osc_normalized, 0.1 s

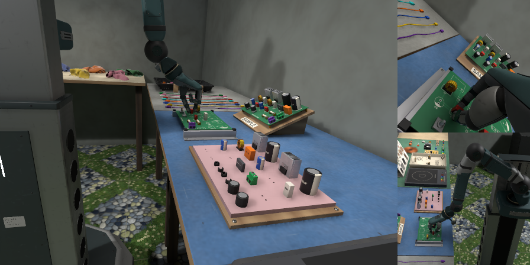R 91 -495 847, 3 -10 -99, 0 -100 10, 0, tips 15 37 124, 16 57 126, 6 44 66. Base. Camera -721 -321 1044, 92 -24 -33, -22 -97 8

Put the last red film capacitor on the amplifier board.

[0.000, -0.001, -0.006, 0.000, 0.000, 0.000, 1.00, 0.000, 0.000, 0.000, 0.000, 0.000, 0.000, 0.000, 0.000, 0.000, 0.000, 0.000, 0.000]
